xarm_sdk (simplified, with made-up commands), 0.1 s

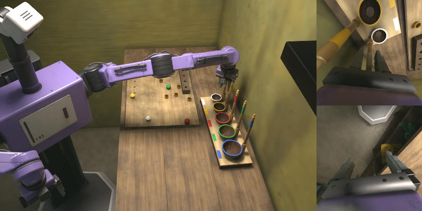R 355 -161 181, 0 0 -100, 0 100 0, 94. L 369 794 129, -4 19 -98, -98 -21 0, 34. Base. Camera 930 -194 1058, -52 49 -70, 68 73 0
right.set_servo_cartesian([354.8, -161.2, 181.0, 180.0, 0.0, 180.0])
right.set_gripper_position(850)
left.set_servo_cartesian([369.3, 793.6, 128.5, -179.7, 11.0, -77.8])
left.set_gripper_position(307)
base.move(0.0, 0.0, 0.0)

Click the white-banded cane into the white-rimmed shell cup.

right.set_servo_cartesian([354.7, -161.1, 181.7, 180.0, 0.0, 180.0])
left.set_servo_cartesian([369.4, 793.8, 166.2, -179.7, 11.1, -77.8])
